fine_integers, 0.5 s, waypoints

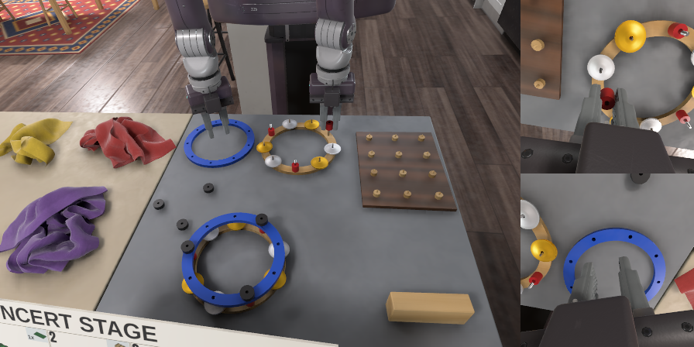R 313 -186 106, -1 0 -100, 43 -90 0, 28. L 268 81 92, 0 0 -100, 1 -100 0, 17. Base. Camera 923 57 592, -68 -17 -71, -14 98 -10
31257,-18576,10587,-30626,-6883,85,2817,26809,8084,9179,31377,177,-29,1702,0,0,0

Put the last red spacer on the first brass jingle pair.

31141,-18584,10632,-30625,-6883,83,2817,26662,8112,9251,31382,177,-7,1211,-4162,5,0
